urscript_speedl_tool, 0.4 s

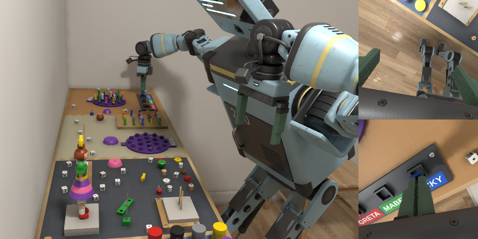R -146 523 1815, 1 100 0, 13 -1 99, 2. L 201 295 766, 0 100 0, -50 0 87, 110. Base. Camera 576, 3 35 94, 100 -8 0

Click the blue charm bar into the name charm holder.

speedl(in_tool([0.001, 0.000, 0.028, 0.00, 0.00, 0.00]), a=5) # right
rq_move(255) # right
speedl(in_tool([0.000, 0.000, 0.000, 0.00, 0.00, 0.00]), a=5) # left
rq_move(0) # left
set_base([0.000, 0.000, 0.000])
